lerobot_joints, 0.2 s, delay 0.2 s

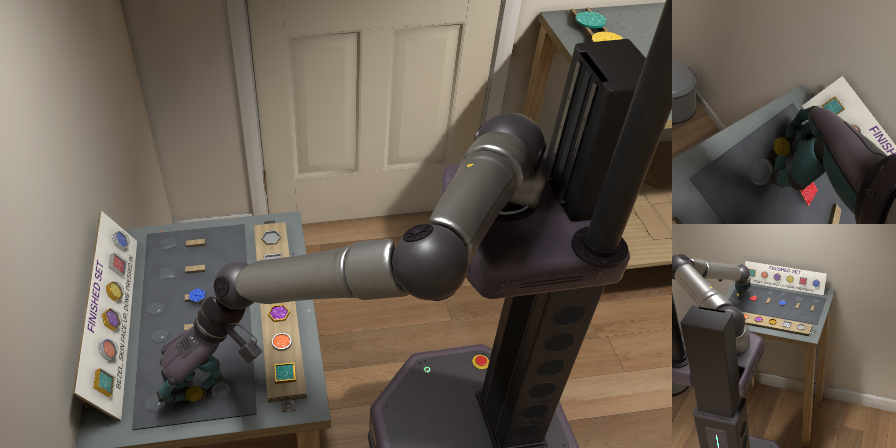R joints -53 82 -60 88 122 44 -78, 637 179 852, 0 0 -100, 93 36 0, 19, tips 17 23 106, 17 70 108, 6 43 74, -10 40 66, -21 39 60. Torso joints 767. Base. Camera 486 878 1917, -10 -71 -70, -99 15 -1
{"j1.pos": -52.7, "j2.pos": 81.7, "j3.pos": -59.8, "j4.pos": 87.7, "j5.pos": 122.1, "j6.pos": 43.6, "j7.pos": -78.4, "grip.pos": 20, "thumb_x.pos": 17.2, "thumb_y.pos": 22.9, "thumb_z.pos": 106.5, "index_x.pos": 17.2, "index_y.pos": 70.0, "index_z.pos": 107.7, "middle_x.pos": 6.4, "middle_y.pos": 43.5, "middle_z.pos": 74.1, "ring_x.pos": -10.1, "ring_y.pos": 40.0, "ring_z.pos": 66.1, "little_x.pos": -21.2, "little_y.pos": 39.0, "little_z.pos": 59.7, "t1.pos": 767.0, "forward.pos": 0.0, "left.pos": 0.0, "turn_left.pos": 0.0}

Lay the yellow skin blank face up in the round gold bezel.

{"j1.pos": -52.6, "j2.pos": 82.1, "j3.pos": -59.6, "j4.pos": 87.5, "j5.pos": 122.5, "j6.pos": 43.4, "j7.pos": -78.6, "grip.pos": 13, "thumb_x.pos": 17.2, "thumb_y.pos": 27.9, "thumb_z.pos": 106.5, "index_x.pos": 17.2, "index_y.pos": 64.9, "index_z.pos": 107.7, "middle_x.pos": 6.4, "middle_y.pos": 43.5, "middle_z.pos": 74.2, "ring_x.pos": -10.2, "ring_y.pos": 40.0, "ring_z.pos": 65.5, "little_x.pos": -20.9, "little_y.pos": 38.9, "little_z.pos": 59.7, "t1.pos": 767.1, "forward.pos": -0.1, "left.pos": 0.1, "turn_left.pos": 0.0}
